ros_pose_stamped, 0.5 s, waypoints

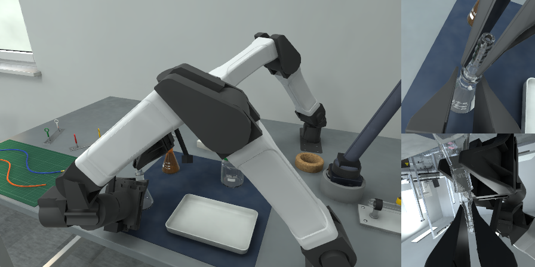R 470 200 113, 40 85 -36, -90 43 1, 9. L 471 199 65, 7 -84 -54, -100 -7 -2, 24. Camera 177 657 441, 27 -86 -43, -95 -30 0
right_pose: {position: {x: 0.4702, y: 0.2003, z: 0.1132}, orientation: {x: -0.439, y: 0.697, z: 0.307, w: 0.477}}
right_gripper: {position: 0.0093}
left_pose: {position: {x: 0.4710, y: 0.1986, z: 0.0647}, orientation: {x: 0.639, y: -0.601, z: 0.357, w: 0.321}}
left_gripper: {position: 0.0240}

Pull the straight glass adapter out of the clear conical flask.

right_pose: {position: {x: 0.4724, y: 0.2036, z: 0.1716}, orientation: {x: -0.431, y: 0.668, z: 0.317, w: 0.517}}
right_gripper: {position: 0.0051}
left_gripper: {position: 0.0208}
